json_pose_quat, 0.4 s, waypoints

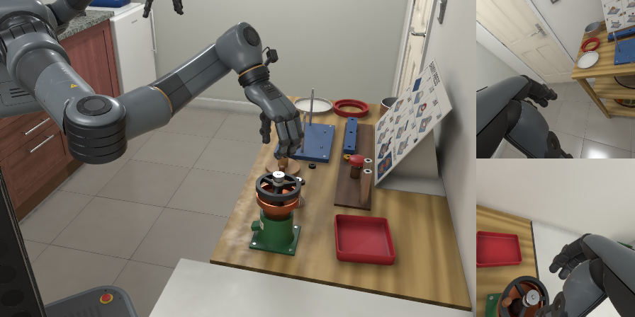R 493 -480 254, 1 -1 -100, 21 -98 1, 53, tips 17 6 124, 26 75 125, 6 76 124, -15 76 121. L 525 303 375, 0 0 -100, -100 0 0, 96, tips 17 13 122, 29 -106 123, 6 -107 125, -18 -107 121. Camera 27 -1182 705, 40 77 -50, 88 -47 -1
{"right": {"position": [0.493, -0.480, 0.254], "rotation": [0.004, 0.994, 0.106, 0.006], "gripper": 0.053, "thumb": [0.017, 0.006, 0.124], "index": [0.026, 0.075, 0.125], "middle": [0.006, 0.076, 0.124], "ring": [-0.015, 0.076, 0.121]}, "left": {"position": [0.525, 0.303, 0.375], "rotation": [0.000, -0.708, 0.707, 0.000], "gripper": 0.096, "thumb": [0.017, 0.013, 0.122], "index": [0.029, -0.106, 0.123], "middle": [0.006, -0.107, 0.125], "ring": [-0.018, -0.107, 0.121]}}

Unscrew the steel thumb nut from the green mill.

{"right": {"position": [0.493, -0.481, 0.226], "rotation": [0.004, 0.996, 0.089, 0.006], "gripper": 0.032, "thumb": [0.017, 0.023, 0.123], "index": [0.025, 0.067, 0.124], "middle": [0.006, 0.070, 0.123], "ring": [-0.015, 0.074, 0.121]}}
